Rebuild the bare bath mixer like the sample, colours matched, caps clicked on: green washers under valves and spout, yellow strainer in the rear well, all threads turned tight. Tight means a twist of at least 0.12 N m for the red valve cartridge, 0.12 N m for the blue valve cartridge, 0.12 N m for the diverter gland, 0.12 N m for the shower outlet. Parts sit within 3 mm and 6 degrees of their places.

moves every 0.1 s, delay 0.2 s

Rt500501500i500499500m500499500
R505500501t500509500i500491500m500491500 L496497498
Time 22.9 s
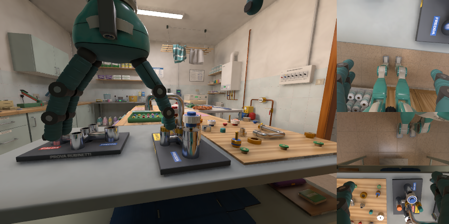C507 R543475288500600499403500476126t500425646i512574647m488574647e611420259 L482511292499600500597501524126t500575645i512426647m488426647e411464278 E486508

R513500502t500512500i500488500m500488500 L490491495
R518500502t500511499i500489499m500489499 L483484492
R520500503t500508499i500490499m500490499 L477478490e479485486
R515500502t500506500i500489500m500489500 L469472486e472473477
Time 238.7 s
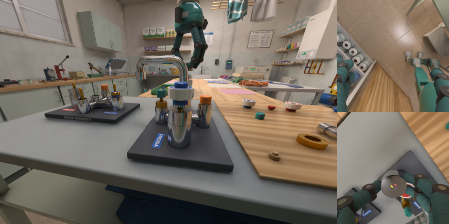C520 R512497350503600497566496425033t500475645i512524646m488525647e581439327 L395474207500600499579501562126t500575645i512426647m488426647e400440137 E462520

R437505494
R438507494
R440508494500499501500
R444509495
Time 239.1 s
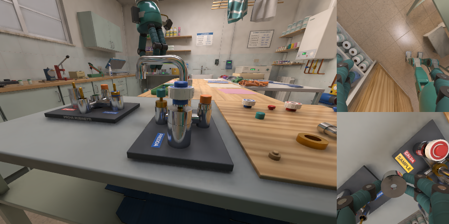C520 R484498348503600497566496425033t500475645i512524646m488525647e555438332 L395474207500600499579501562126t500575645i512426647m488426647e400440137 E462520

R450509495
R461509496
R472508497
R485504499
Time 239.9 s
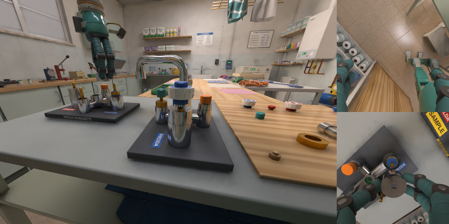C520 R452504345503600497567496426033t500475645i512524646m488525647e523444328 L395474207500600499579501562126t500575645i512426647m488426647e400440137 E462520

R514504513499500499500
R513505512
R508504507
R503504503
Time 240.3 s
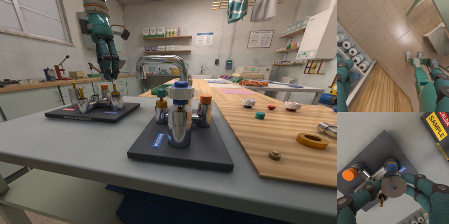C520 R455505348503600497567496426033t500475645i512524646m488525647e525444329 L395474207500600499579501562126t500575645i512426647m488426647e400440137 E462520

R500505500
R500509499
R500512500
R500514501e499502500
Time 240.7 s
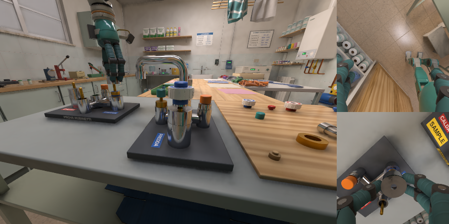C520 R457507349503600496567495426033t500475645i512524646m488525647e526445330 L395474207500600499579501562126t500575645i512426647m488426647e400440137 E462520

R500515500e499502500
R500513500e500505501
R501513500
R500508500
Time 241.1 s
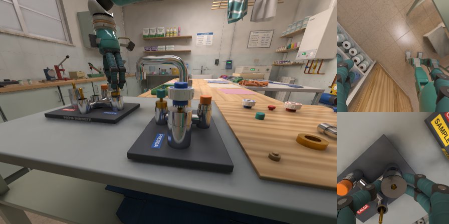C520 R457513349503600497567495426033t500475645i512524646m488525647e526447330 L395474207500600499579501562126t500575645i512426647m488426647e400440137 E462520

R500505500
R500502500
hold
hold
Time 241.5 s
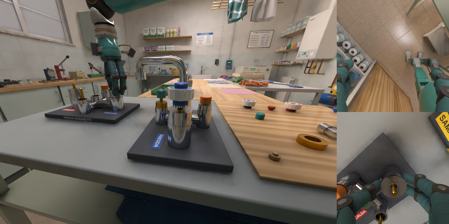C520 R457517349503600496567495426033t500475645i512524646m488525647e526449331 L395475207500600499579501562126t500575645i512426647m488426647e400440137 E462520

R500500500t500512496i500491497m500490497
Rt500504499i500497499m500497499
Rt500499500i500501500m500501500
Rt500498500i500502500m500502500
Rt500497500i500503500m500503500
Rt500496500i500504500m500504500
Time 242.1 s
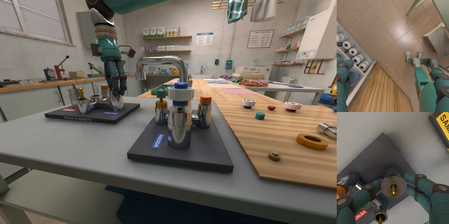C520 R457518349503600496567495426035t500474645i512525646m488526647e526449331 L395475207500600499579501562126t500575645i512426647m488426647e400440137 E462520

Rt500496500i500504500m500504500
hold
R500498500
R500490500
R502479500501499501500
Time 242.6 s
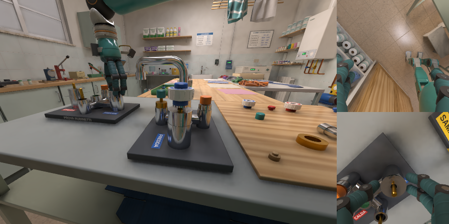C520 R457518349503600496567495426045t500469645i512530647m488531647e526449331 L395475207500600499579501562126t500575645i512426647m488426647e400440137 E462520

R508468501501497501500
R518462501500494500500
R535467503500490500500
R551476504500487500500
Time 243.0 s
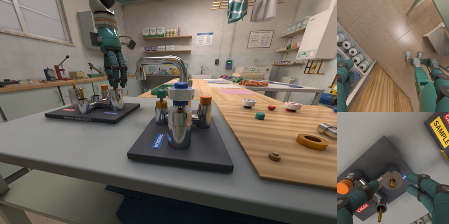C520 R458509350503600498568496427046t500468645i512530647m488531647e529445331 L395475207500600499579501562126t500575645i512426647m488426647e400440137 E462520

R560484504500486500500
R562489504500486500500
R562491505500486499500
R562492505499487499500e557498491
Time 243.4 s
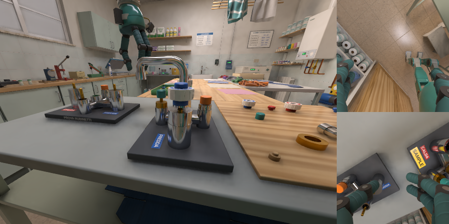C520 R478498351502600498580497440046t500468645i512530647m488531647e549439332 L395475207500600499579501562126t500575645i512426647m488426647e400440137 E462520

R562494504499487499500e555499487
R563498504500487499500e553502484
R563503505500486499500
R562506505500486500500
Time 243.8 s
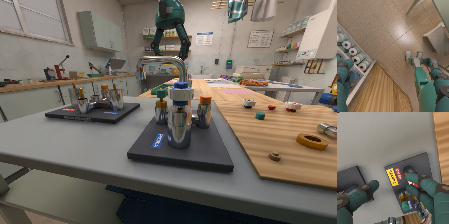C520 R506494353503600498591497458046t500468645i512530647m488531647e574439329 L395475207500600499579501562126t500575645i512426647m488426647e400440137 E462520

R562509505500487500500
R562509505500487499500
R562509504500486499500
R562509504500486499500
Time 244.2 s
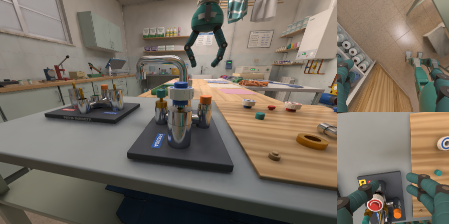C520 R533496355503600499597497478046t500468645i512530647m488531647e597442319 L395474207500600499579501562126t500575645i512426647m488426647e400440137 E462520

R562509504500486499500
R562509505500486499500e527508470
R562509505500487500500e524509471
R561509504500487500500e520508472
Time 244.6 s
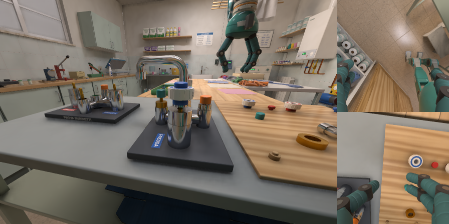C520 R560500357504600500600496498046t500468645i512530647m488531647e613445305 L395474207500600499579501562126t500575645i512426647m488426647e400440137 E462520

R562509504500486499500e516506475
R562509504500486499500
R562508505501486499500
R562510504500486499500
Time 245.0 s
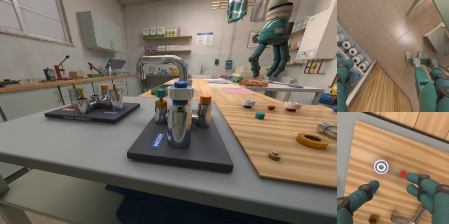C520 R588504358503600500598497518046t500468645i512530647m488531647e622449293 L395474207500600499579501562126t500575645i512426647m488426647e400440137 E462520

R562509504500486500500e506505489
R561509504500486500500e504507494
R559509504501486499500e502506499
R555509504500486499500
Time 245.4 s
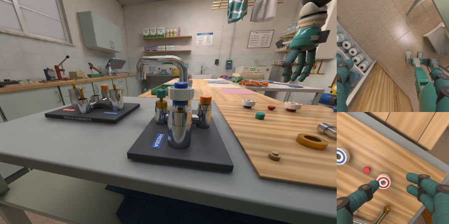C520 R615509360503600501592497538046t500468645i512530647m488531647e626450286 L395475207500600499579501562126t500575645i512426647m488426647e400440137 E462520

R545507503500488499500
R534505503501491499500
R518502501
R505500500
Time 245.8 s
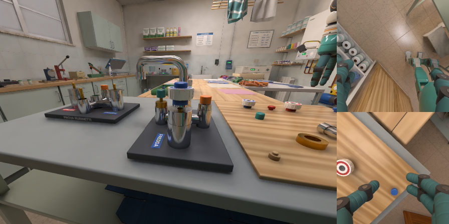C520 R639512362502600501583497555046t500468645i512531647m488531647e625452287 L395474207500600499579501562126t500575645i512426647m488426647e400440137 E462520

hold
hold
hold
B502502497
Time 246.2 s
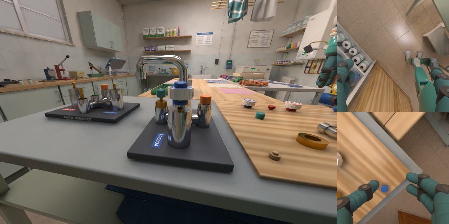C520 R643513362503600502581496559046t500468645i512531647m488531647e625452288 L395474207500600499579501562126t500575645i512426647m488426647e400440137 E462520

B504507492
B507512486
B510516481
B512520476
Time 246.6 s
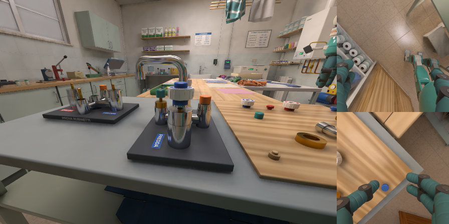C520 R643513362503600502581497558046t500468645i512531647m488531647e625452289 L395474207500600499579501562126t500575645i512426647m488426647e401440136 E462520

B514524471
R500500500 B517527466
B519530463
B521532460
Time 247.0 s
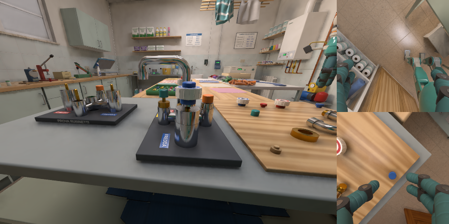C520 R643513362503600502581496558046t500468645i512531647m488531647e625452290 L395474207500600499579501562126t500575645i512426647m488426647e403440136 E462520

B522534458
B523535457
B523536456
B523536455
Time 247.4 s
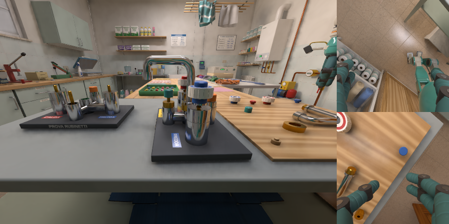C520 R643513362503600502581496558046t500468645i512531647m488531647e626452290 L395474207500600499579501562126t500575645i512426647m488426647e404440135 E462520

B522535456
B522534458
B521533460
B519530463
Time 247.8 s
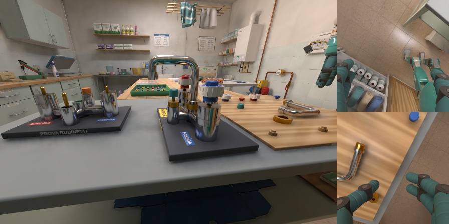C520 R643513362503600502581496558046t500468645i512531647m488531647e626452290 L395474207500600499579501562126t500575645i512426647m488426647e404440136 E462520

B517527466
B515524470
B513521475
B510516480
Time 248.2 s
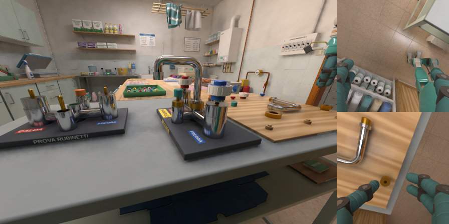C520 R643513362503600502581496558046t500468645i512531647m488531647e626452290 L395474207500600499579501562126t500575645i512426647m488426647e403440136 E462520

B507512485
B504507491
B502503496
hold
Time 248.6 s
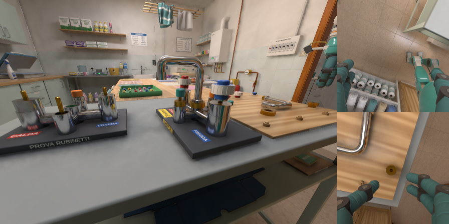C520 R643513362503600502581496558046t500468645i512531647m488531647e626452288 L395474207500600499579501562126t500575645i512426647m488426647e401440137 E462520

hold
hold
hold
E502500
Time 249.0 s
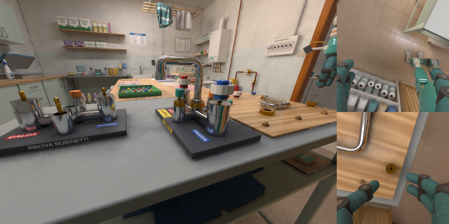C520 R643513362503600502581496558046t500468645i512531647m488531647e625452288 L395474207500600499579501562126t500575645i512426647m488426647e400440137 E462520

E513500
E529500
E535500
E527500
hold
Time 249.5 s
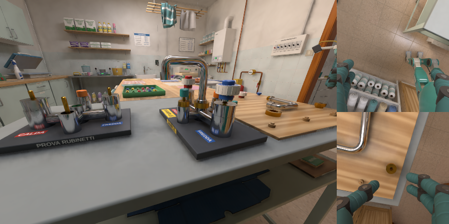C520 R650513355503600502584496555046t500468645i512531647m488531647e628452282 L394474212500600499581501558126t500575645i512426647m488426647e396440142 E465520

hold
hold
hold
hold
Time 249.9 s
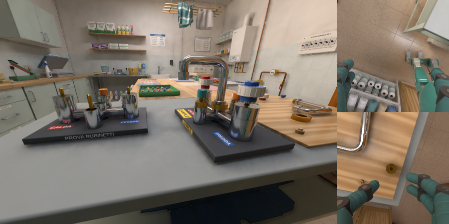C520 R661513341503600502588496547046t500468645i512531647m488531647e632452270 L394474222500600499586501550126t500575645i512426647m488426647e389440152 E470520

hold
R499508501t500505500i500495500m500495500
R498516502
R496521503t500505500i500495500m500495500
R496522503t500502500i500499500m500498500
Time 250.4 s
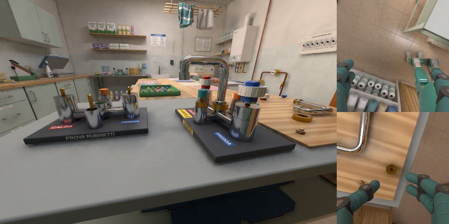C520 R661515341503600502589496546041t500470645i512528647m488529647e632452270 L394474222500600499587501550126t500575645i512426647m488426647e388440152 E470520

R498515502t500507499i500495499m500494499
R500505500500499500500t500503500i500498500m500497500
R500500500t500508498i500493499m500493499
Rt500498500i500501500m500501500
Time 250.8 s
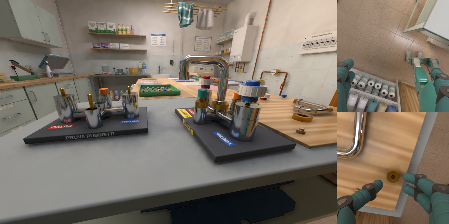C520 R660523342503600501588496547031t500476645i512524646m488524646e632453271 L394474222500600499587501550126t500575645i512426647m488426647e388440152 E470520

R500501500t500497501
R500506500
R500511500
R500515500
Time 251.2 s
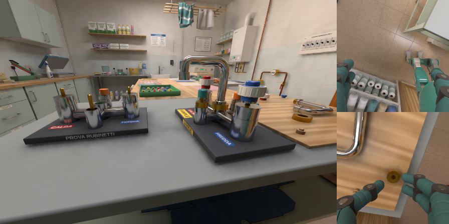C520 R660523342503600501588496547030t500476645i512523646m488523646e632453272 L394474222500600499587501550126t500575645i512426647m488426647e388440152 E470520

R500516500e500505501
R500513500e501507502
R500509500e500503501
R500504500
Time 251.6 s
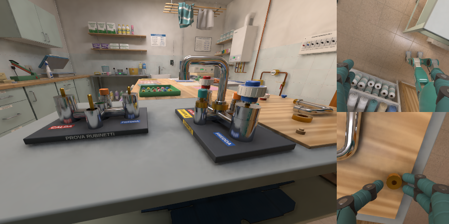C520 R659529342503600501588496547032t500475646i512524646m488524646e632454273 L394474222500600499587501550126t500575645i512426647m488426647e388440152 E470520

R500501500
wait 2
Rt500505500i500496501m500496501
hold
Rt500505500i500496500m500495500
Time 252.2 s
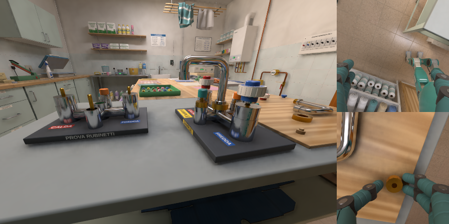C520 R660531342503600501588496547032t500475646i512524646m488524646e632455273 L394474222500600499587501550126t500575645i512426647m488426647e388440152 E470520

Rt500505500i500494500m500494500
Rt500505500i500494500m500494500
Rt500501500m500499500
Rt500506498i500497499m500495498
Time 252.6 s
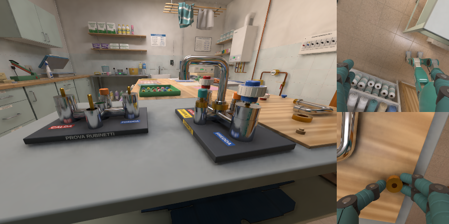C520 R659531342503600501588496547022t500481646i512520647m488519647e632455273 L394474222500600499587501550126t500575645i512426647m488426647e388440152 E470520

Rt500514494i500491496m500489495
Rt500521490i500486493m500484493
Rt500522489i500485493m500483493
R500496500t500521490i500485494
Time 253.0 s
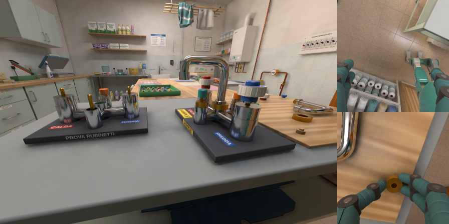C520 R660531342503600501588496547018t500482646i512517647m488518647e632455273 L394474222500600499587501550126t500575645i512426647m488426647e388440152 E470520

R500490500
R494483499
R485476498
R471473497500498500500
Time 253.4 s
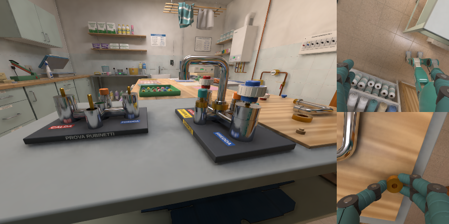C520 R660530342503600502588496547016t500483645i512516646m488517646e632454273 L394474222500600499587501550126t500575645i512426647m488426647e388440152 E470520

R454475495500493500500e504497481
R444478494500488500500e504500483
R441480494500484500500e502499489
R441482494499481500500e501498495
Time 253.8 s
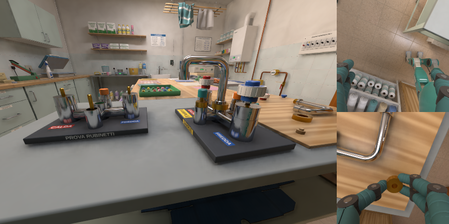C520 R647518341503600502586496551016t500483645i512516646m488517646e633452266 L394474222500600499587501550126t500575645i512426647m488426647e388440152 E470520

R440483493499479501500e500499501
R440482494499479501500e499499505
R440482494499480501500e497499511
R440482494500480501500e496498516
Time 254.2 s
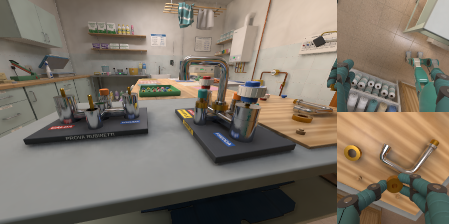C520 R621510338503600503568496573016t500483645i512516646m488517646e634452263 L394474222500600499587501550126t500575645i512426647m488426647e389440152 E470520

R440482494500480501500e494496521
R440482494499480501500e492494526
R441483494499480500500e488494531
R441482494500480500500e485492533
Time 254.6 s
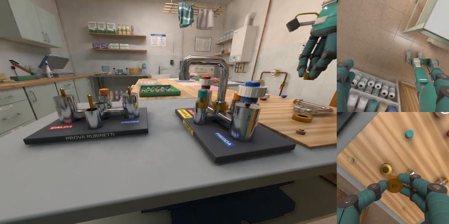C520 R595502335502600504543496590016t500483645i512516646m488517646e632450269 L394474222500600499587501550126t500575645i512426647m488426647e389440152 E470520

R440482493499480501500
R440481494499480501500
R441482494500480500500
R441482494500480500500
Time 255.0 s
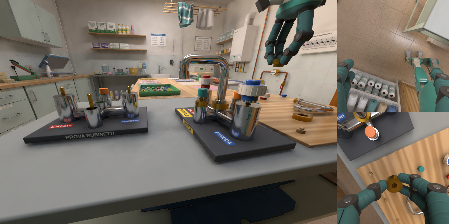C520 R572495333502600504518496598016t500483645i512516646m488517646e626446284 L394474222500600499587501550126t500575645i512426647m488426647e388439152 E470520

R441482494500480501500
R440483494500480501500e459482534
R440486493500480501500
R439491493500480500500
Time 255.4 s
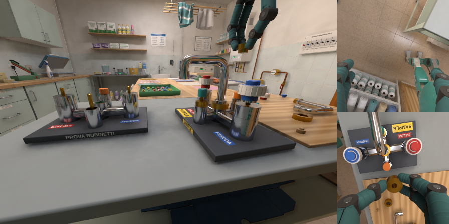C520 R543486330500600504483497599016t500483645i512516646m488517646e611441301 L393474222500600499587501550126t500575645i512426647m488426647e388440152 E470520

R438499494499480500500
R439507494499480501500e448493523
R441515493500480501500e448497519
R442520493501479501500e449503517
